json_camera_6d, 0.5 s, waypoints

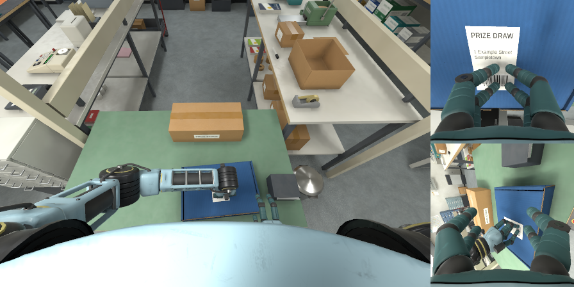R 164 228 555, 0 -37 93, -1 93 37, 80, tips 18 -49 132, 19 48 131, -19 47 132, -19 -47 131. L 38 216 707, -1 46 89, 99 -9 5, 9, tips 18 13 131, 19 -12 131, -19 -12 131, -19 13 131. Base. Head 0 60. Camera 803, 0 -50 -87
{"right": {"position": [0.164, 0.228, 0.555], "rotation": [1.000, 0.003, 0.005, -0.005, 0.928, 0.373], "gripper": 0.080, "thumb": [0.018, -0.049, 0.132], "index": [0.019, 0.048, 0.131], "middle": [-0.019, 0.047, 0.132], "ring": [-0.019, -0.047, 0.131]}, "left": {"position": [0.038, 0.216, 0.707], "rotation": [-0.101, -0.883, 0.458, 0.995, -0.086, 0.053], "gripper": 0.009, "thumb": [0.018, 0.013, 0.131], "index": [0.019, -0.012, 0.131], "middle": [-0.019, -0.012, 0.131], "ring": [-0.019, 0.013, 0.131]}, "base": [0.000, 0.000, 0.000], "head": [0.000, 1.050]}

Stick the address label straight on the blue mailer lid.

{"right": {"position": [0.178, 0.228, 0.552], "rotation": [1.000, 0.004, 0.006, -0.006, 0.925, 0.381], "gripper": 0.112, "thumb": [0.018, -0.066, 0.131], "index": [0.019, 0.066, 0.131], "middle": [-0.019, 0.066, 0.131], "ring": [-0.019, -0.066, 0.131]}, "left": {"position": [0.035, 0.201, 0.681], "rotation": [-0.093, -0.886, 0.453, 0.996, -0.080, 0.047], "gripper": 0.009, "thumb": [0.018, 0.013, 0.131], "index": [0.019, -0.012, 0.131], "middle": [-0.019, -0.013, 0.132], "ring": [-0.019, 0.012, 0.132]}, "base": [0.000, 0.000, 0.000], "head": [-0.002, 1.049]}
